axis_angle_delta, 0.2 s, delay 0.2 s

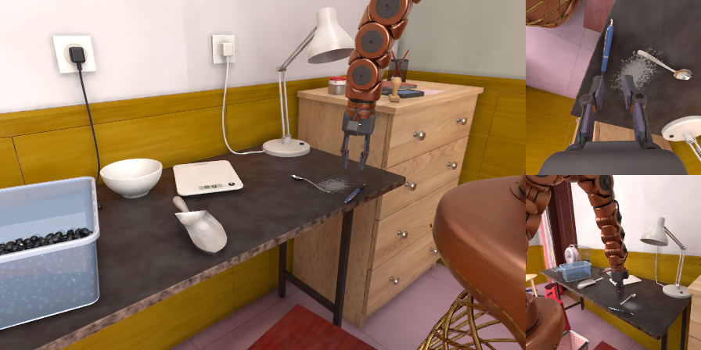R 470 110 85, 7 -1 -100, 68 73 4, 28. Camera -219 633 390, 86 -35 -37, -37 -93 0

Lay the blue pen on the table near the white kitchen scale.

position: -0.9 -0.9 -4.1; rotation: 0.11 0.29 -0.95 13.7
